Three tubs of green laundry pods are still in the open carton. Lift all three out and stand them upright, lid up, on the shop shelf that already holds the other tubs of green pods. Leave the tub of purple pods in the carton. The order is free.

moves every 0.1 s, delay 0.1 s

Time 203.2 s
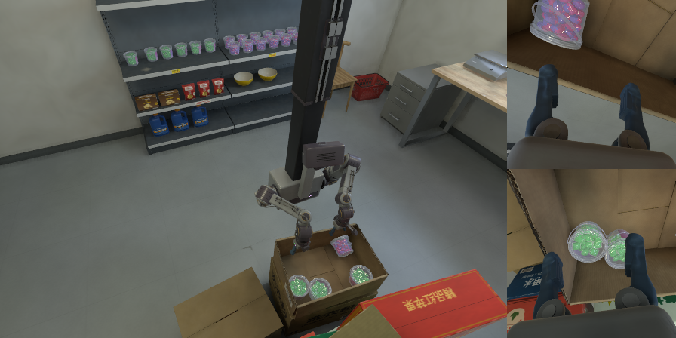C546 R560826412500600500593500537072e515758450 L618833442500600500407500463072e631753500

hold
R500498500 L500498500
R500492500e500492500 L500492500e500492500
R500484500e500484500 L500484500e500484500
R500475500e500476500 L500475500e500476500
R500468500e501471502 L500468500e499471502
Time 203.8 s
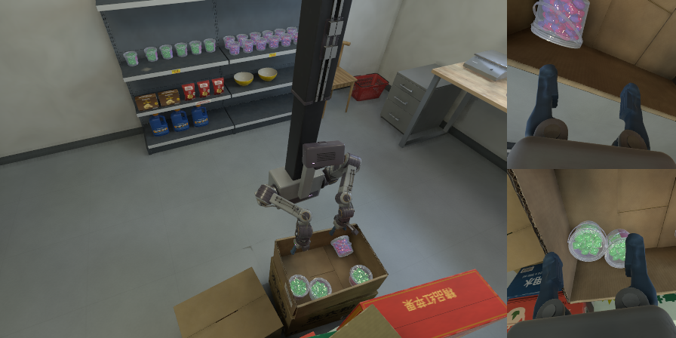C546 R560823412500600500593500537072e516755450 L618830443500600500407500463072e631750501

R500466500e501469503 L500466500e499470502
R500467500e501469502 L500467500e499470502
R500470500e500470501 L500470500e500471500
R500470500e500471500 L500470500e500471500
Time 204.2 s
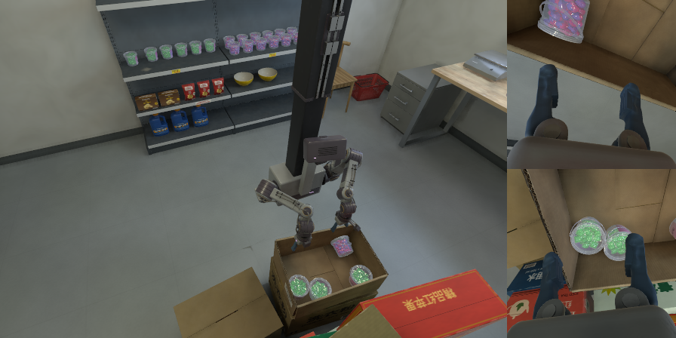C546 R560814412500600500593500537072e516747451 L618821443500600500407500463072e631743501

R500471500e500471500 L500471500e500471500
R500472500e500471499 L500472500e500471500
R500472500e500471499 L500471500e500471499
R500472500e500471499 L500472500e500471499
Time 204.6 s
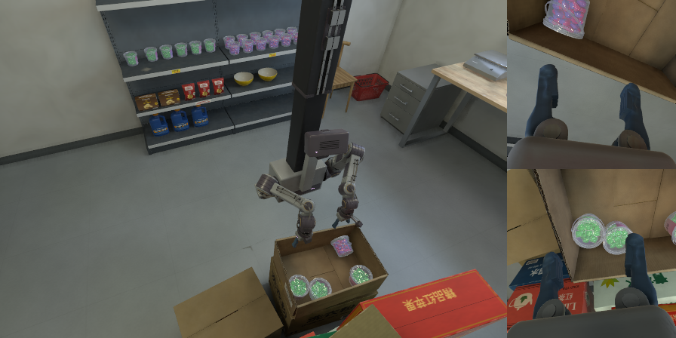C546 R560805412500600500593500537072e516739451 L618812442500600500407500463072e630734501

R500476500e499472497 L500476500e501472497
R500483500e499479497 L500484500e501479497
hold
R500497500
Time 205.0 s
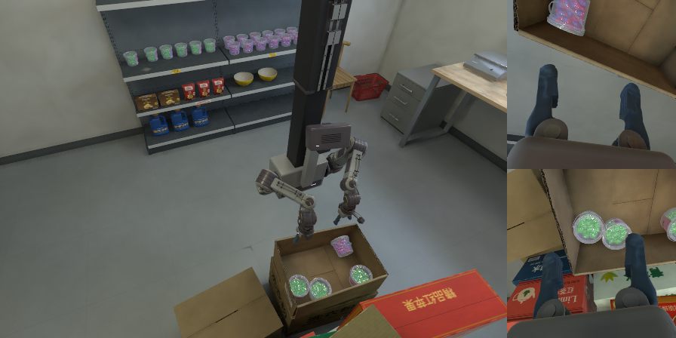C546 R560797412500600500593500537072e516729450 L618804442500600500407500463072e631724500

hold
L500499500
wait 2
L501502497499499500482
L508513484495495498500
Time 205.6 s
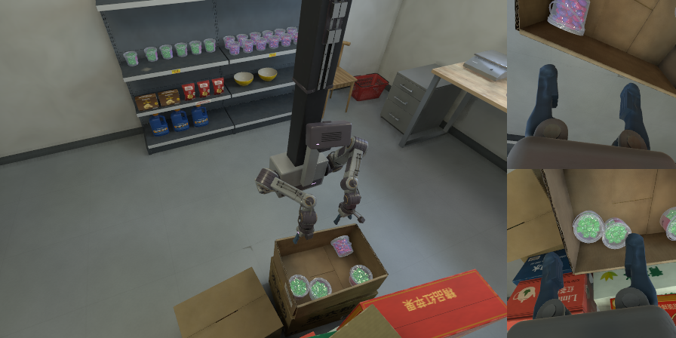C546 R560797412500600500593500537072e515729450 L618803442500600500407500463072e631724500

L515526469490490495500
L522536455486486493500
L525541449483484491500
L526543447482484490500
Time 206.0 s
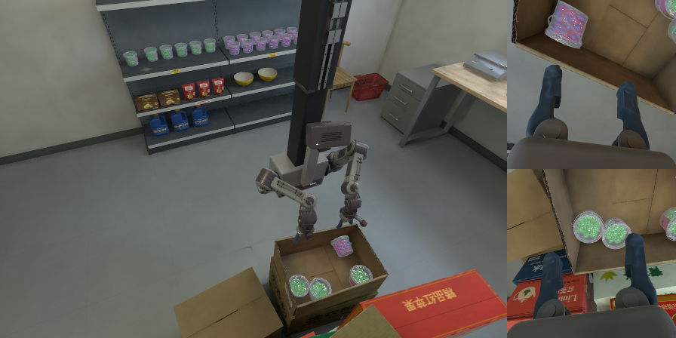C546 R560797412500600500593500537072e516729450 L621809435504600493410500456059e630727495

L526544447483483489500
L525546449483483488500
L523549452484484488500
L520555460485485488500
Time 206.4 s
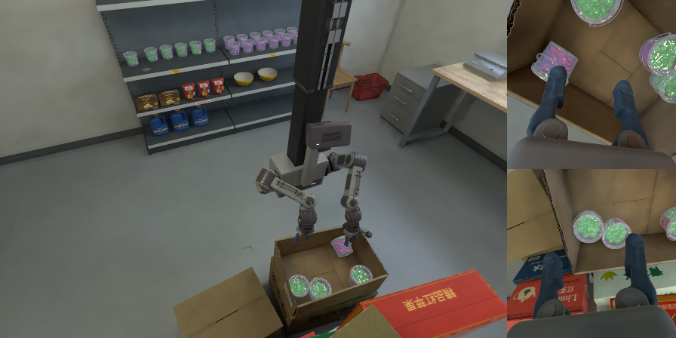C546 R560797412500600500593500537072e516729450 L630825417519596477421501439054e627740479

L516560469486486488500e488553464
L511564480488487489500e495558468
L506566488490488490500e497561473
L503567495491489491500e497565477
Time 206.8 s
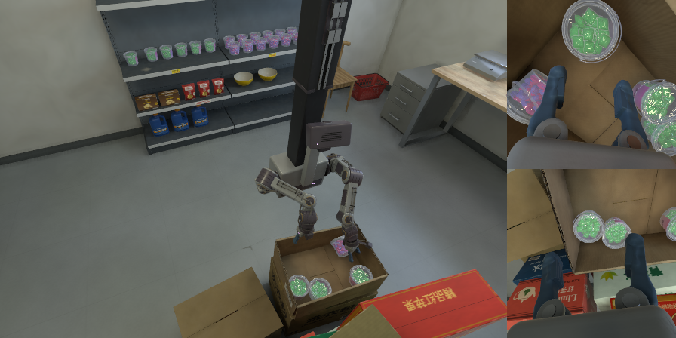C546 R560797412500600500593500537072e516729450 L635840408532590469430501429054e624752471

L502564498492491492500e496565482
L500548501494493494500e497550489
hold
hold
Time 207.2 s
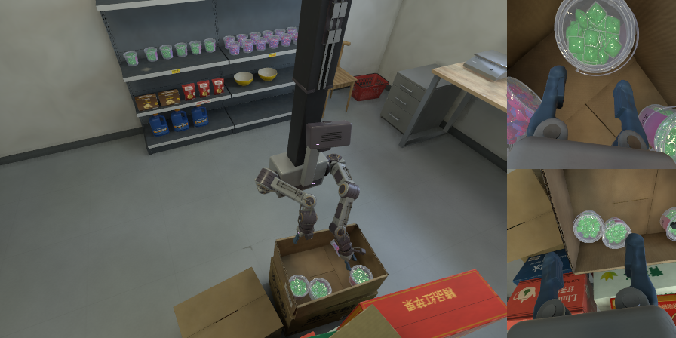C546 R560797412500600500593500537072e516729450 L635861407543584466439500421054e623774464

hold
hold
hold
L500515500
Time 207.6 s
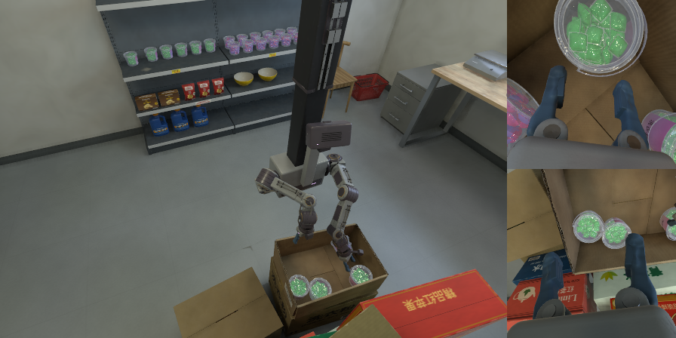C546 R560797412500600500593500537072e516729450 L635862407544583466439500420054e623775464

L501528500
L501537499e499537498
L502535499e502537500
L504525497e506531501
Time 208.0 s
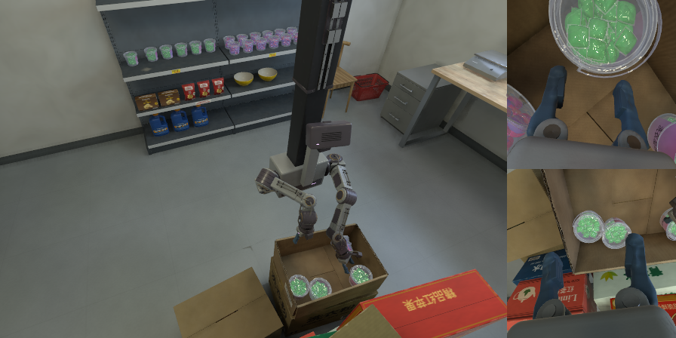C546 R560797412500600500593500537072e516729450 L636870407544583466439500421054e622780464

L507512496
L507494496
L505480497
L504473497
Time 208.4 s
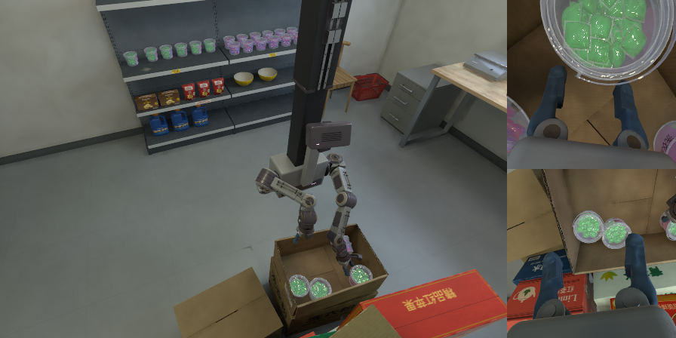C546 R560797412500600500593500537072e516729450 L637873406544583466439500420054e624787464

L505473496
L504480496
hold
L501495499501500500500
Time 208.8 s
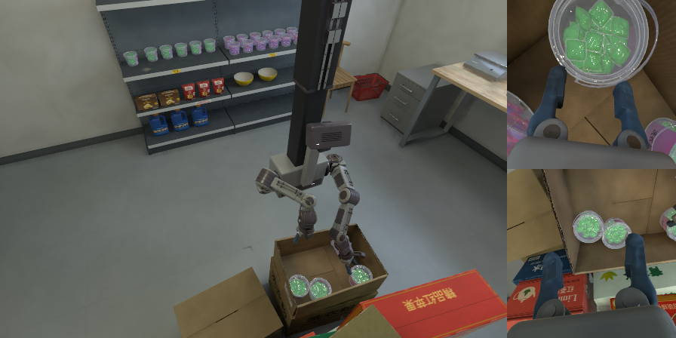C546 R560797412500600500593500537072e516729450 L639866405544583466439500421054e626780464

hold
L500500500
hold
L502499500500500500490
L507494496
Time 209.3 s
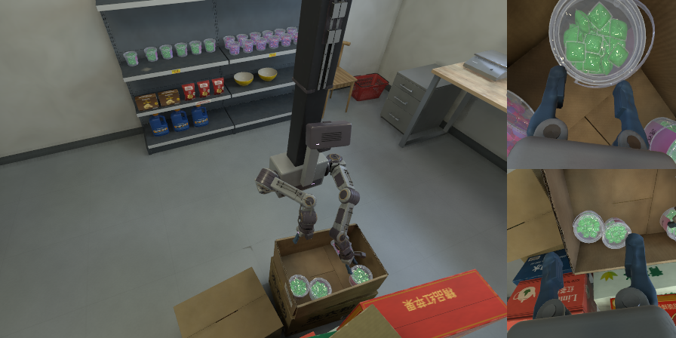C546 R560797412500600500593500537072e516729450 L639865404544583466439500421054e626780464

L515488490500501500460
L522485485499507500460
L527485482499513500460
L527489480500518500500
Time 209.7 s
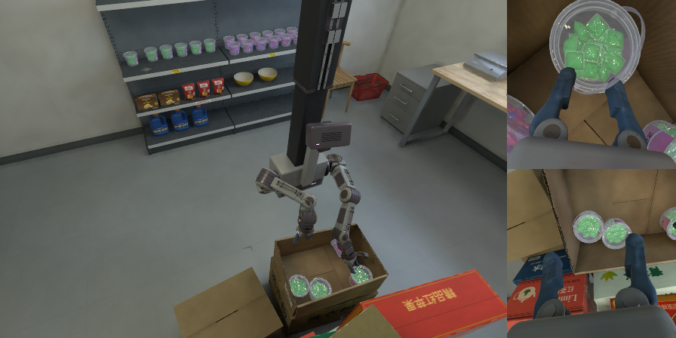C546 R560797412500600500593500537072e516729450 L643862402543583465437500423026e629778464

L524493480500519500500
L517497485500515500500
R498501499500499501500 L509498491
R494507493497496506500
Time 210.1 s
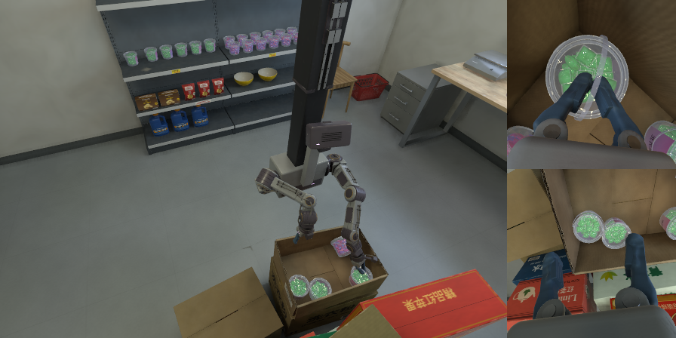C546 R560797412500600500593500537072e515729450 L649860396537583458425500434000e633777465

R489513486495493512500
R485518479492490516500
R483520476491489518500
R482520475489488519500
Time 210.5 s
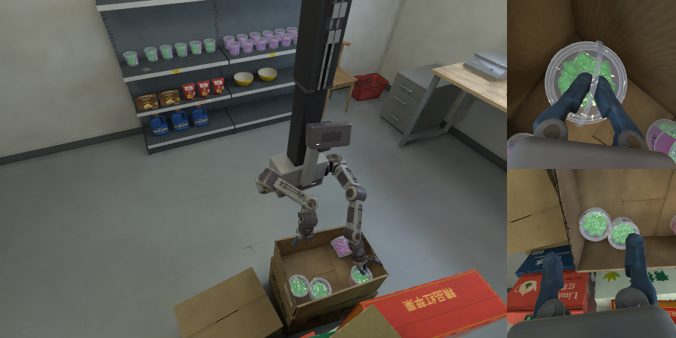C546 R557801408489599495589512543072e523729450 L650860396536583457423500437000e634777465

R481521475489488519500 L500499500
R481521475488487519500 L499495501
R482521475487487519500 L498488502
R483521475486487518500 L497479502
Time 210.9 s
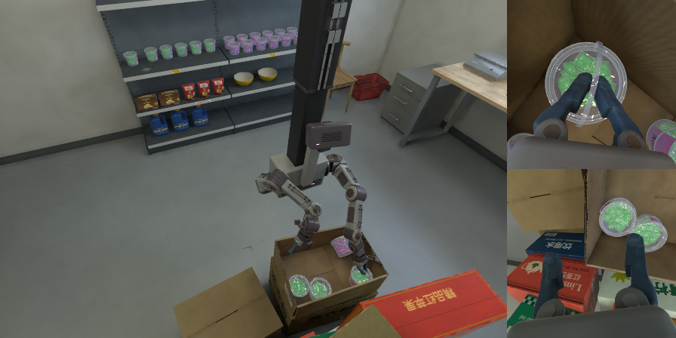C546 R552806401473595483580532550072e529731450 L650859396536583457423500437000e634776465

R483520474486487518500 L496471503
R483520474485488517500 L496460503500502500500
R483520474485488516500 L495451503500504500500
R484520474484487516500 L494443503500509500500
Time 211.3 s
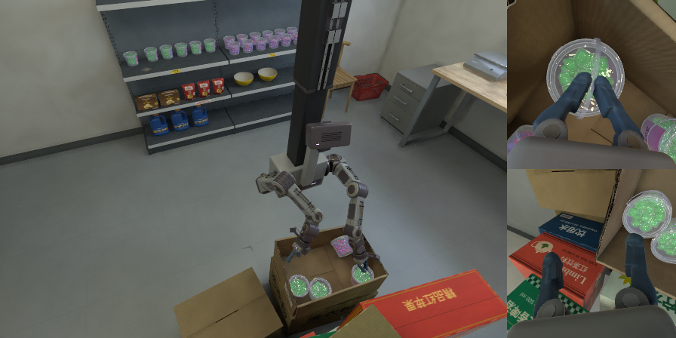C546 R546813393459585467565553554072e536734448 L649852396535583457422500437002e635769467

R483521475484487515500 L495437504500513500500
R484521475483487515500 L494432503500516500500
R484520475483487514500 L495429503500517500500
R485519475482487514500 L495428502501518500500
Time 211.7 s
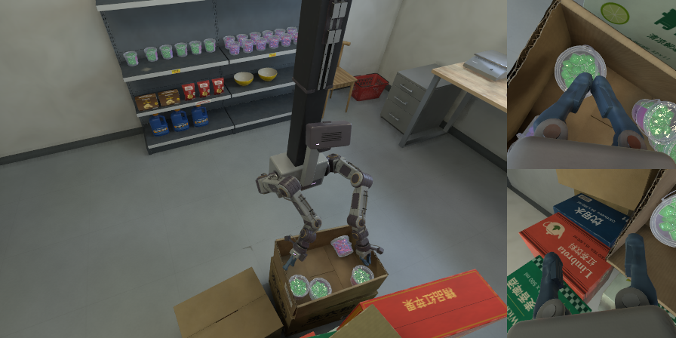C546 R541819385452570448548571552072e543739446 L648833397530583452416500446000e638755472

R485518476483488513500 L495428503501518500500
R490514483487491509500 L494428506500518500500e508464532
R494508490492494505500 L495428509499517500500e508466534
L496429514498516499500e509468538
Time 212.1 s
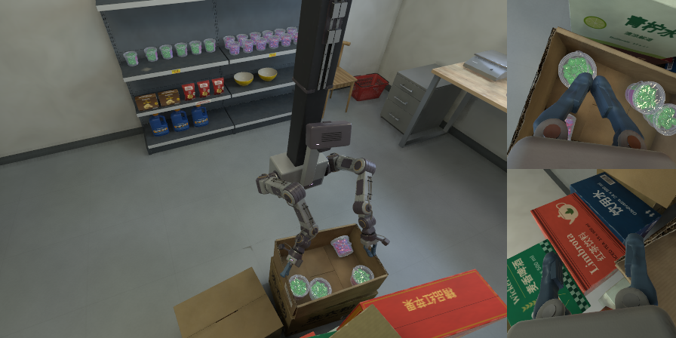C546 R536825378450553432531585543072e548747443 L646811398521583448407500462000e640741482

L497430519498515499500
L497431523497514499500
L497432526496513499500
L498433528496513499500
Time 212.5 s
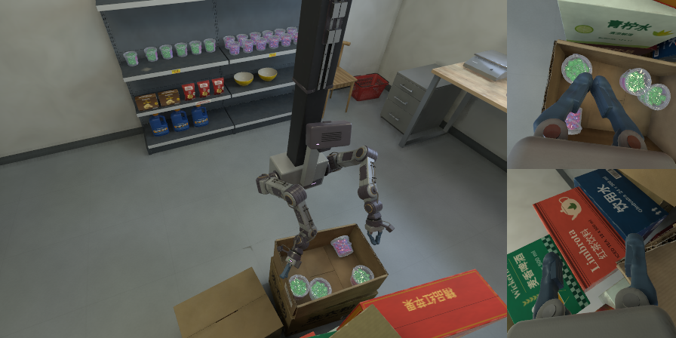C546 R536826377451550429529586541072e549749442 L645790403513581443402500478000e643732494

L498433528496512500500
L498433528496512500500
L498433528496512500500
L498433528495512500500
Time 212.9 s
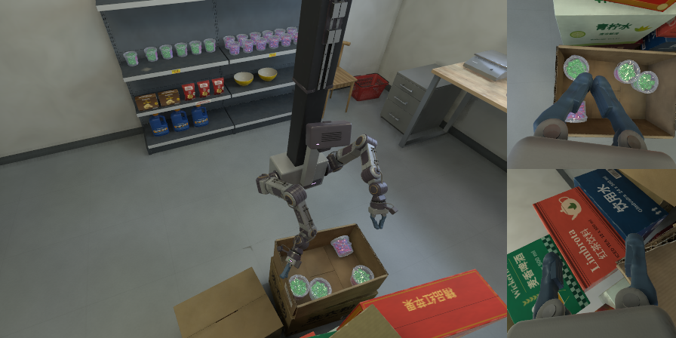C546 R536826377451550428529587541072e549749442 L644767413505578437400500492000e644724510

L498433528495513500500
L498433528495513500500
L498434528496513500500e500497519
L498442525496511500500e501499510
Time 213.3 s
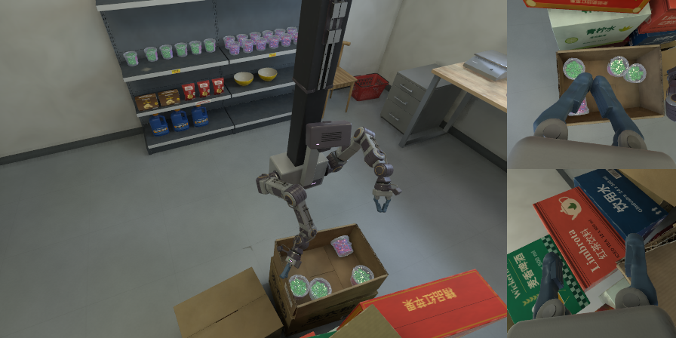C546 R536826377451550428529587541072e549749442 L644749421498574433400500504000e644722518

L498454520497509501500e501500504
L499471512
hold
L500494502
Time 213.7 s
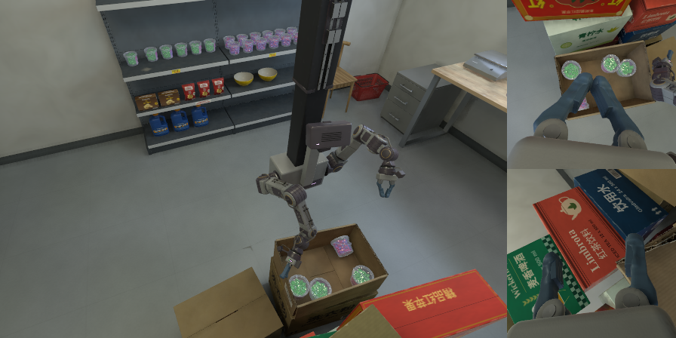C546 R536826377451550428529587541072e549749442 L643733427490572431401500514000e644722521

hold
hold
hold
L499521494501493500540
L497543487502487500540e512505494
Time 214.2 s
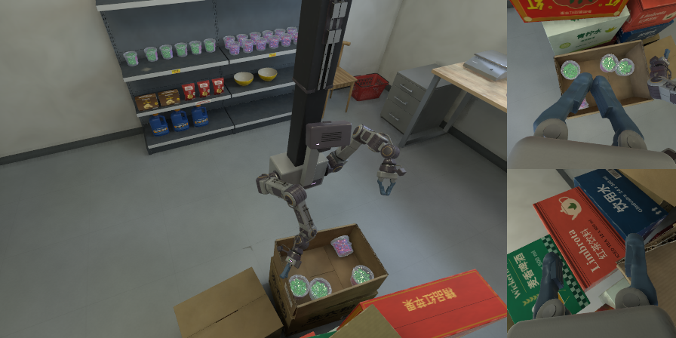C546 R536826377451550428529587541072e549749442 L643732428489572431401500515000e644722521

L496561482503481500540e515508488
L496568481503479499540e513509482
L496570482503478499535
L496571482504478500500
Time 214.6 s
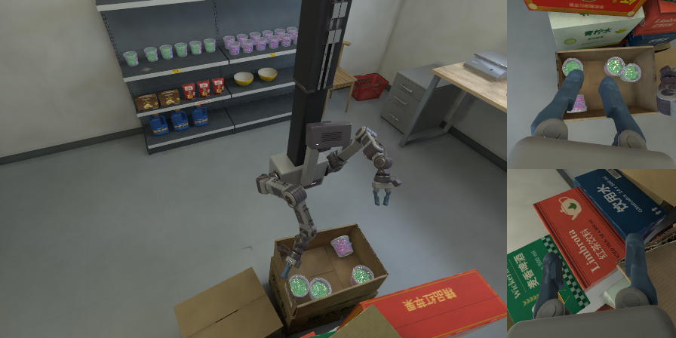C546 R536826377451550429529587541072e549749442 L642746423500574432400500499023e647723518

L495572481504478500500
L495572481504478501500
L495572481503478501500
L495572481503478501500
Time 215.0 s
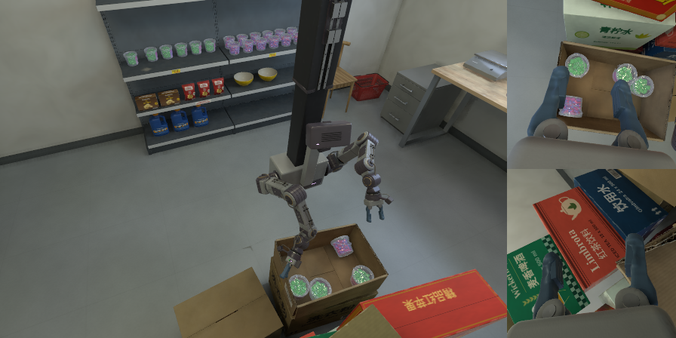C546 R536826377451550429529587541072e549749442 L641771417518577438404500473049e646727505

L495573482503478501500
L495573482503478501500
L495572484503480502500
L496572486503482502500
